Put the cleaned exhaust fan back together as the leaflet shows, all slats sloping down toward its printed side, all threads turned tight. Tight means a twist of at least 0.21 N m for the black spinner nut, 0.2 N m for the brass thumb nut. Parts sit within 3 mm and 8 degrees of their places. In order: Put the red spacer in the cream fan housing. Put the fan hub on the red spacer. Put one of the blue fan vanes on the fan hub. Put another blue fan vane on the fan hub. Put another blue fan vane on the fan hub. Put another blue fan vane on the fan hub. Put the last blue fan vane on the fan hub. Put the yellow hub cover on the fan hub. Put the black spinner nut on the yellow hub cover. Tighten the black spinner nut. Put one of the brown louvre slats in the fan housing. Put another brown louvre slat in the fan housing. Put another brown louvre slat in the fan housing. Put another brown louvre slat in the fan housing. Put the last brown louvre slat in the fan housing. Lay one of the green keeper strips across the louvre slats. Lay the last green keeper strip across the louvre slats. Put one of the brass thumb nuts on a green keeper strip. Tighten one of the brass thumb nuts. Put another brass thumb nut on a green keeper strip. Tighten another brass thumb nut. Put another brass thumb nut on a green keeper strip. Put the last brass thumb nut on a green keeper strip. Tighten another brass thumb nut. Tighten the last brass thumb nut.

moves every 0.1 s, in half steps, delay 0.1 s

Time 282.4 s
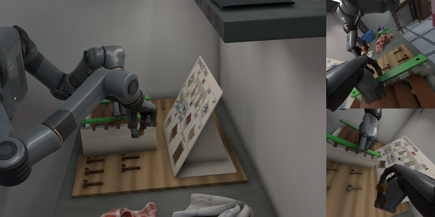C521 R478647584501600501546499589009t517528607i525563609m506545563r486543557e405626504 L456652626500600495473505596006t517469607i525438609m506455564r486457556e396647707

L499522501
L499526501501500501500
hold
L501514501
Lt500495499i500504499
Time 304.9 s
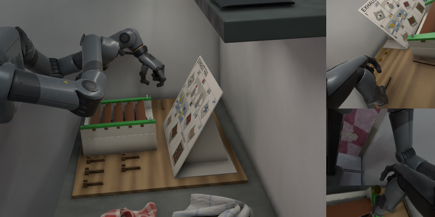C521 R424650683500600501416500555028t517516610i527578613m506543578r487540566e439617585 L484658727498600501410498543023t517481607i526426609m506456575r487459567e380636727

Rt499475513i502524512m500545546
Rt500477507i502518505m500558536
Rm500546516
Ri500504499m500525502
Rt500497499m500510499
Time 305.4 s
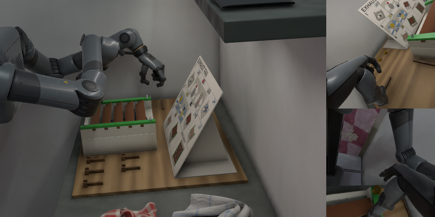C521 R424650683500600501416500555094t517490622i529601625m506601626r487540566e439617585 L484658727498600501410498543023t517481607i526426609m506456575r487459567e380636727

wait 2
Rt500499500
hold
Rt500512502i500495501m500495500
Rt500518502i499489501m500489500
Rt500517501i499490500m500488500
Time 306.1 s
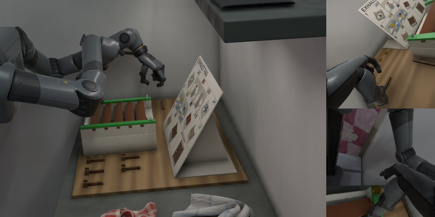C521 R424650683500600501416500555093t517493623i529601625m506604625r487540566e439617585 L484658727498600501410498543023t517481607i526426609m506456575r487459567e380636727

Rt500512500i499492499m500488500
Rt500512500i499493499m500488500
Rt500510500i499489500m500488500
Rt500509500i499489500m500488500
Ri499489500m500488500
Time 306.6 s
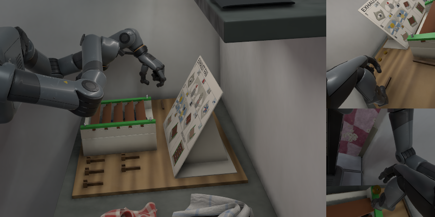C521 R424650683500600501416500555057t517513624i527587625m506587625r487540566e439617585 L484658727498600501410498543023t517481607i526426609m506456575r487459567e380636727

Ri500495500m500495500
Rt500502500i500495500m500495500
Rt500502500i500496500m500497500
Ri500497500
Rt500501500
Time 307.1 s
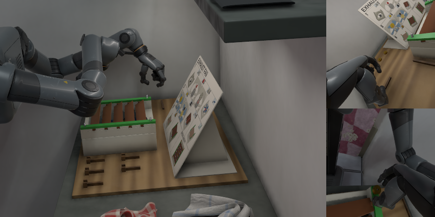C521 R424650683500600501416500555040t517518624i526575625m506575625r487540566e439617585 L484658727498600501410498543023t517481607i526426609m506456575r487459567e380636727

Rt500502500i500498500m500499500
Rt500501500i500499500
R497500500
Ri500501500
R497500500m500501500
R496500501
R496502501
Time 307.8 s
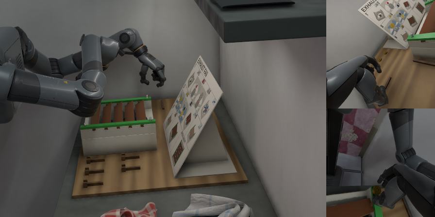C521 R424650683500600501416500555037t517520624i526574625m506573625r487540566e439617585 L484658727498600501410498543023t517481607i526426609m506456575r487459567e380636727

R496502501
R496500498
R496500498
R497500500
R496500501
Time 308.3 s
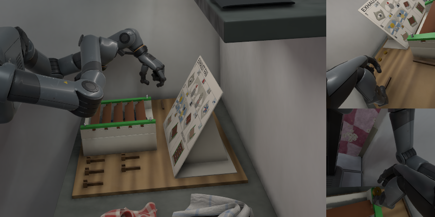C521 R422651684500600501416500555038t517520624i526574625m506574625r487540566e438618585 L484658727498600501410498543023t517481607i526426609m506456575r487459567e380636727

R496500501
R496500501
R496500501
Rt500503500
R497500500
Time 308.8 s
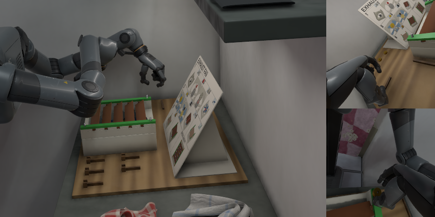C521 R422651684500600501416500555040t516517624i526574625m506574625r487540566e438618586 L484658727498600502410497543023t517481607i526426609m506456575r487459567e380636727

hold
R497500500t501505500
Rt501505499
Rt502506499
hold
Rt502506499
Rt502507499
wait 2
R483498491501500499500
R470498484t502507500
R462498491501500499500t503509500
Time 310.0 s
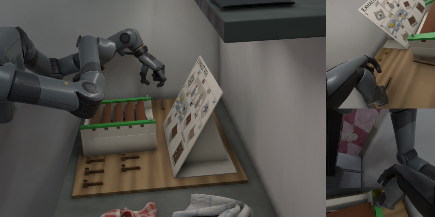C521 R420651682501600502416500555041t516516623i526574625m506574625r487540566e438618585 L484658727498600501410497543023t517481607i526426609m506456575r487459567e380636727

R461498508
R471498524t500510499
R484500533
R503502533t498498500e500476527
R516500526t498494500e508462520
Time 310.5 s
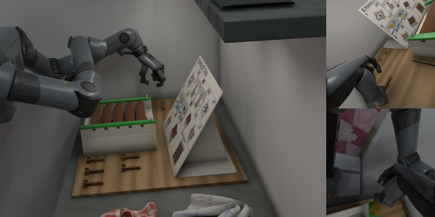C521 R413651687501600502416500554031t518526623i526574625m506574625r487540566e437619587 L484658728498600501410498543023t517481607i526426609m506456575r487459567e380636727

R526498517e511460512
R531498504t499496500e513464502
R532500490t500496501e513478488
R528502477t500494501
R517502465t501493501
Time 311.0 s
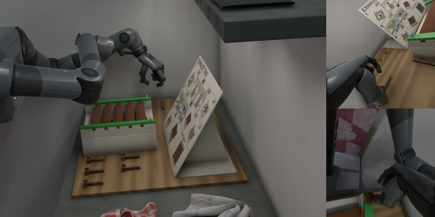C521 R420650689502600502416500554034t516524623i526574625m506574625r487540566e440610590 L483658728498600501410498543023t517481607i526426609m506456575r487459567e380636727

R500500462
R483500467t503496500
R471500477t503500500
R466500493t502502500
R467500508t501504500
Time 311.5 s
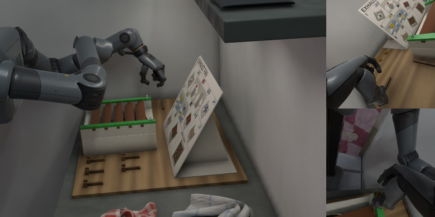C521 R418650682502600502416500555043t517515624i526574625m506574625r487540566e442611582 L484657727498600502410498543023t517481607i526426609m506456575r487459567e380636727

R475500523t501505500
R486498532t499506500
R501498534t497506499
R517500533t496504499
R530502521t495501500
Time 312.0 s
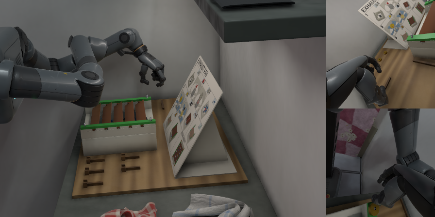C521 R414650688501600502416500555035t520522623i526574625m506574625r487540566e440611588 L483657727498600502410498543023t517481607i526426609m506456575r487459567e380636727

R535500506t496499500
R533500489t497497500
R525500477
R513500469t500495501
R500500465
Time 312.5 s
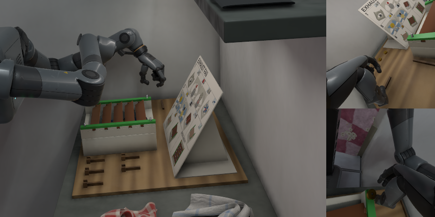C521 R421650687502600502416500554034t513523623i526574625m506574625r487540566e440610588 L484658728498600501410498543023t517481607i526426609m506456575r487459567e380636727

R483500467t503496501
R470500476t505499500
R464500493t505502500
R464500508t504504500
R472500523t502505500
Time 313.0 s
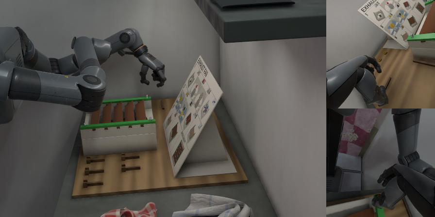C521 R417651682502600502416500555043t518515624i526574625m506574625r487540566e442612582 L484657727498600502410497543023t517481607i526426609m506456575r487459567e380636727

R484498533t500507499
R500498535t498507499
R517498533t497505499e493486528
R530500521t496501500e496486517
R534502507t496499500
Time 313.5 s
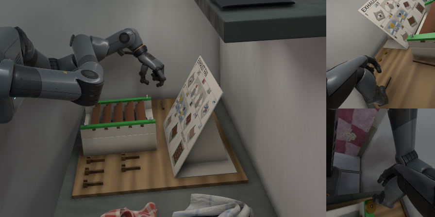C521 R416650690502600502416500555034t520523623i526574625m506574625r487540566e440611589 L483657727498600502410498543023t517481607i526426609m506456575r487459567e380636727

R532502490t496497500
R524500476t497496500
R513500467t499495501
R502500466t501494501
R497500476t503496501
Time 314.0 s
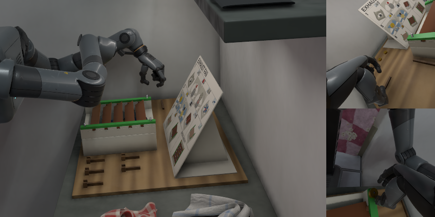C521 R422651686502600502416500554037t512521623i526574625m506574625r487540566e441610586 L484658728498600501410498543023t517481607i526426609m506456575r487459567e380636727

hold
Rt504500500
hold
Rt503502500
hold
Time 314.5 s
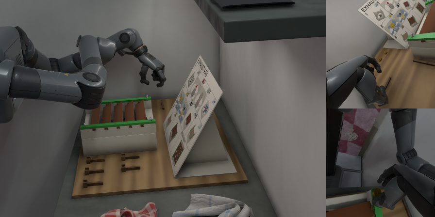C521 R422651684502600502416500555041t517517624i526574625m506574625r487540566e441611584 L484658727498600501410498543023t517481607i526426609m506456575r487459567e380636727

R490498495t501503500
R476500489
R468500491t501504500
R463500501t501506500
R465498515t500508499
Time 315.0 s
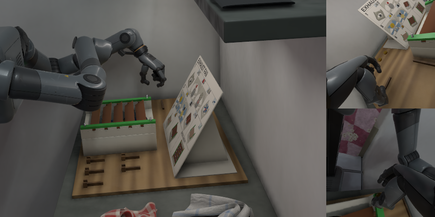C521 R416651682502600502416500555042t519515624i526574625m506574625r487540566e442612583 L484658727498600502410497543023t517481607i526426609m506456575r487459567e380636727

R476498530501500499500t499509499
R493500536t498507499
R510500534t496504499
R522500524t499498500
R529498511
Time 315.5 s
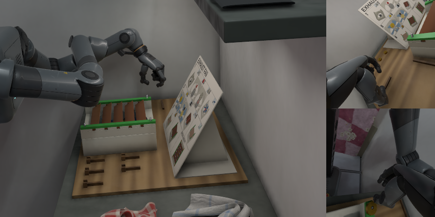C521 R415651689502600502416501555034t517524623i526574625m506574625r487540566e440611589 L484658728498600501410498543023t517481607i526426609m506456575r487459567e380636727

R531498499t500496501
R529500484
R520502474
R507502464t501495500
R490500463e513502467
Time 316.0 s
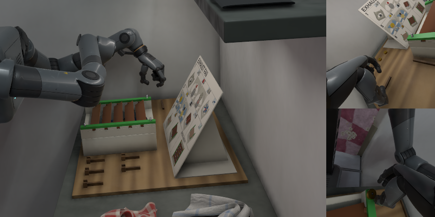C521 R421651687502600503416500554036t514521624i526574625m506574625r487540566e440611588 L484658728498600501410498543023t517481607i526426609m506456575r487459567e380636727

R475498469t504498500
R465498486t505502500
R460500501t504504500
R467500517t502506500
R477500529t500507500
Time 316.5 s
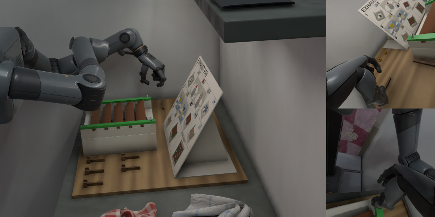C521 R415651682502600502416501555043t519514624i526574625m506574625r487540566e442612582 L484657727498600502410497543023t517481607i526426609m506456575r487459567e380636727

R493500534t498508500
R507500534t497506500
R521500526t496503499
R531500513t497499500
R533498497t498497500
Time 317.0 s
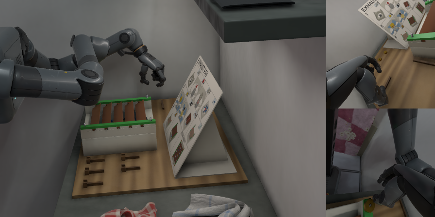C521 R416651690502600502416501555034t518523624i526574625m506574625r487540566e439611590 L484658728498600501410498543023t517481607i526426609m506456575r487459567e380636727

R528498483
R520500471t500495500
R504502466t501496500
R490500466t503496500
R476500471t505499501
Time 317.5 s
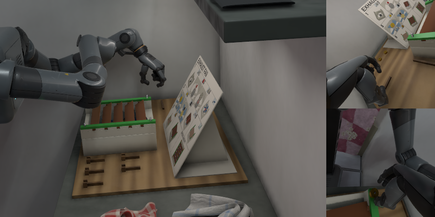C521 R421651684502600503416501555041t513516623i526574625m506574625r487540566e441612584 L484658728498600501410497543023t517481607i526426609m506456575r487459567e380636727

R465500483t506502500
R460498501t505505500
R467498517t502506500
R477500529t500506500
R494500532t498504500
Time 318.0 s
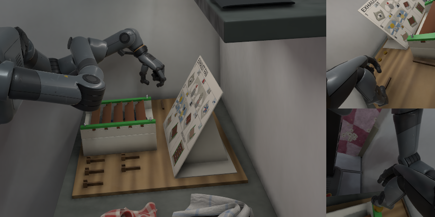C521 R414650684502600502416501555039t521519624i526574625m506574625r487540566e441613584 L484658727498600502410498543023t517481607i526426609m506456575r487459567e380636727

R508500533
R520500525t497501500
R531500513t497500500e499488511
R533500497t498499500
R531500483t499497500
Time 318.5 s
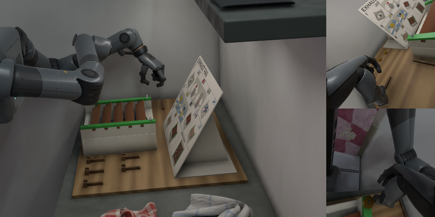C521 R418650690502600502416501555035t517522624i526574625m506574625r487540566e439610590 L484658727498600501410498543023t517481607i526426609m506456575r487459567e380636727

R518500473
R506500465t501496500
R497500470t503496500
R494500481t505498500
Rt505501500
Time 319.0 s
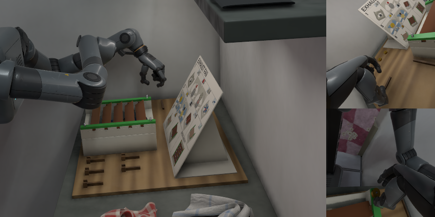C521 R422651684502600503416500555041t515517624i526574625m506574625r487540566e441611584 L484658727498600501410497543023t517481607i526426609m506456575r487459567e380636727

hold
Rt502503500
Rt501504500
Rt500505500
hold
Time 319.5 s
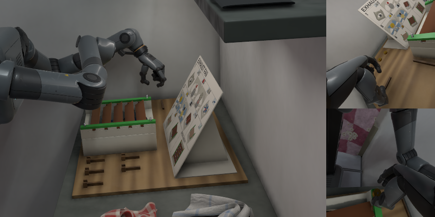C521 R421651683502600502416501555041t518517624i526574625m506574625r487540566e442611584 L484658727498600501410497543023t517481607i526426609m506456575r487459567e380636727

Rt500505500
Rt500506500
Rt500506499
R490500495t500506499
R478498488t500507499
R468498489501500501500t500507499
R463498501t501508499
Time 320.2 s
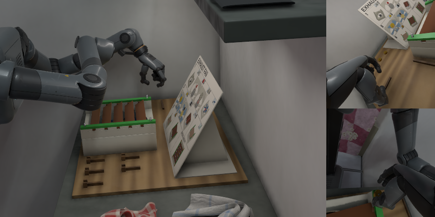C521 R420651682502600502416501555041t516517624i526574625m506574625r487540566e442612582 L484658727498600501410497543023t517481607i526426609m506456575r487459567e380636727

R467498517t500509499
R477498529t499509499
R494500535t498504499
R508500533t499498500
R520500522t500495501
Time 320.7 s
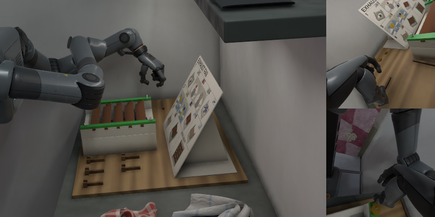C521 R413650687502600503416500555032t517525623i526574625m506574625r487540566e440612587 L484658728498600501410498543023t517481607i526426609m506456575r487459567e380636727

R531500510t500495501
R531500499
R529500484t500496501
R523500471t500494501
R509500462t501493501 L500500497
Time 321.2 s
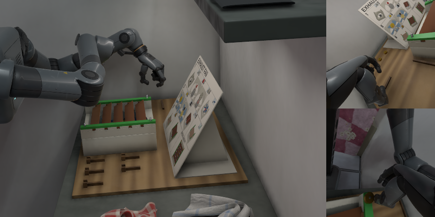C521 R420650689502600503416500555033t516524623i526574625m506574625r487540566e440611589 L483658728498600501410498543023t517481607i526426609m506456575r487459567e380636727

R492500461t503494500
R475500469t505497500e508502473
R467500484t504501500
R466500501
R471502516t500503500
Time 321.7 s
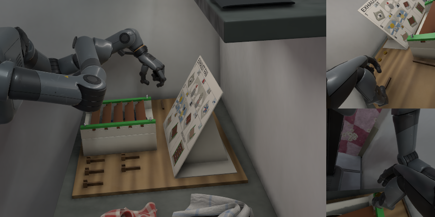C521 R418650681502600503416500555042t518515624i526574625m506574625r487540566e442612581 L484658727498600502410497543023t517481607i526426609m506456575r487459567e380636727

R482500527t499504500
R494498532t498504500
R510498534t497505499
R526500528t496503499
R533502516t496500499
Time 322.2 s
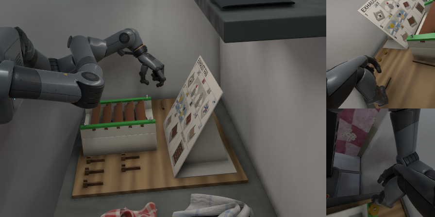C521 R415650689502600503416500555036t519522623i526574625m506574625r487540566e440611589 L483658727498600502410498543023t517481607i526426609m506456575r487459567e380636727

R533500497t497498500
R529498482
R520500471t500496501
R506502465
R492502464t504494501
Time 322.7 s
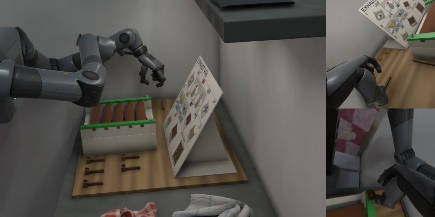C521 R421650687502600503416500555034t513524623i526574625m506574625r487540566e441611587 L483658728498600501410498543023t517481607i526426609m506456575r487459567e380636727

R477502469t505497501
R467500484t506500501
R463500501t504503500
R468500515t502504500
R479500527
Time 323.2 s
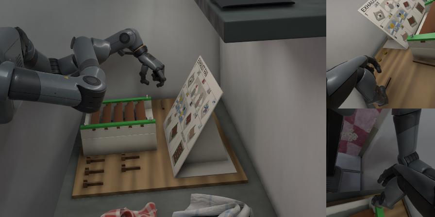C521 R416650682502600503416500555042t519516624i526574625m506574625r487540566e442613582 L484658727498600502410497543023t517481607i526426609m506456575r487459567e380636727

R496500531t499504500
R510500532
R524500527t497502499
R533500516t496500499e498488513
R534500499t495498500e504488499
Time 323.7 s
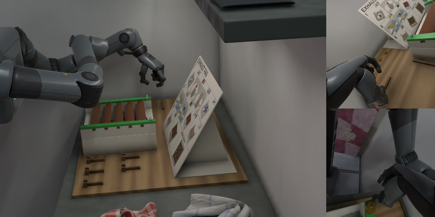C521 R415650689502600503416500555034t520523624i526574625m506574625r487540566e439612589 L483658727498600502410498543023t517481607i526426609m506456575r487459567e380636727

R532500482t495494500
R523500469
R513502461t500493501
R506502465t502493501
R501502480t503496501
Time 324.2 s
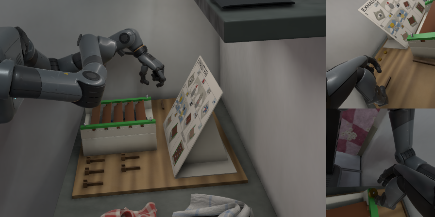C521 R422650684502600503416500555038t514519623i526574625m506574625r487540566e442611583 L484658727498600501410498543023t517481607i526426609m506456575r487459567e380636727

Rt502500500
Rt502502500
hold
R500498500
Rt500501500
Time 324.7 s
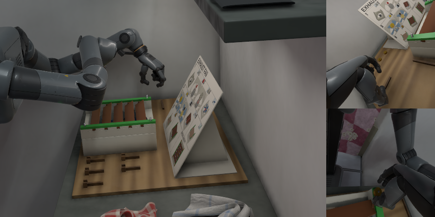C521 R422651682502600503416500555038t517519623i526574625m506574625r487540566e442612582 L484658727498600501410498543023t517481607i526426609m506456575r487459567e380636727

hold
hold
R504498496504500507500t500505500i499494500m500494500
R510496493511500515500t500510500m500489500
R512496492512502516500i499494500m500493500
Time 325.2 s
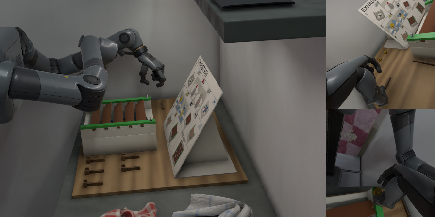C521 R423650682498600505416496555033t517522623i526571625m506571625r487540566e442612582 L483658727498600501410498543023t517481607i526426609m506456575r487459567e380636727

R507498493508502512500t500504500i499494500m500495500
R503500497504500507500t500503500m500498500
R500502500t500505499i500496499m500496499
R499506501t500501500i500499500m500499500
R500510500t500505499i500496499m500497499
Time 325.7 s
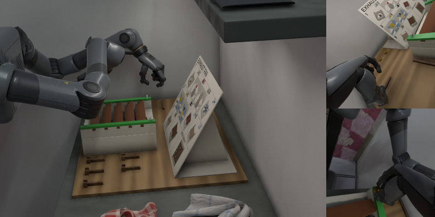C521 R424650681491599511417486555017t517530623i525564625m506563624r487540566e441616578 L484658727498600501410498543023t517481607i526426609m506456575r487459567e380636727

R499510499r500500499
R500510500t501507498i500494499m500497499r500500498
R499510501
R499510501500504500500r500500498
R500510500500528500500
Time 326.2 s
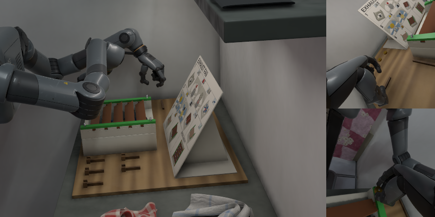C521 R424650681491599511418486555016t516530623i525563625m506562624r487540565e441617578 L484658727498600502410498543023t517481607i526426609m506456575r487459567e380636727

R500510500497556500500t502509498m500498499
R500510500497576500500t503510498i499494498m500497499r500500499
R499510499500584500500
R496508498500588500500t505511498i499492498m500496499r500501499e488532454
R494506500500588500500e477548478
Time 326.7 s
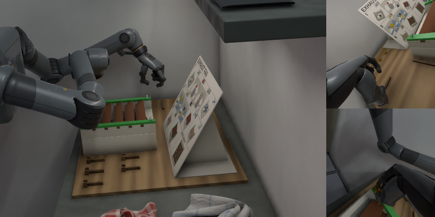C521 R424651681499599513463487592016t515531623i525564625m506562624r487540563e442619566 L484658727498600501410498543023t517481607i526426609m506456575r487459567e380636727

R496504501501582501500t505513497i499490497m500495498r500501499
R496502501503570500500
R497502503501542499500t507515496i499489497m500495498r500500499
R500502503501516499500t507517495
Rt505518494m500494498r500500499
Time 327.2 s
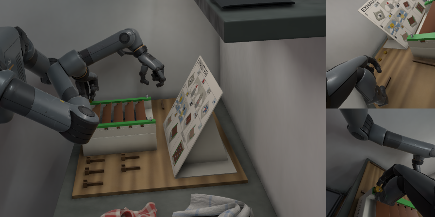C521 R424651681506599513519486597015t516530623i525562625m506561624r487541562e436630566 L483658727498600501410498543023t517481607i526426609m506456575r487459567e380636727

Rt505520494i499490497r500500499
Rt504515495i499492497m500495498
Rt501505499i500497499m500498499
R501500501499500501500t500499500i500501500m500501500r500500501
R503496500499496501500t500499500
R501492499500486500500t500498500i500502500m500502500
R501492499500454500500t500498500i500502500m500503500
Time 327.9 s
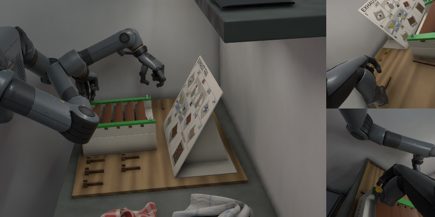C521 R424651682506599513518487597018t516528624i525564625m506562624r487541561e436630566 L484658727498600501410498543023t517481607i526426609m506456575r487459567e380636727

R501494499500422500500i500502500
R504496499500406500500e532438503
R504498499501402501500t501502500i500498500m500500501r500499505
R501498501501402501500t501504499i500497499m500499500
R500496503501404501500t502508498i500494498m500498499r500499502
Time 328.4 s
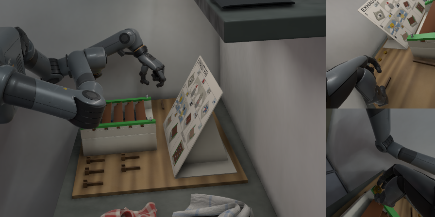C521 R424650681497599513453487587023t516526624i525566625m506565624r487541563e443617566 L484658727498600502410497543023t517481607i526426609m506456575r487459567e380636727

R499498501500432503500t501507499m500498499r500500499
R497502500500470503500r500500497
R499506499i500499500
R499510499
R497514500
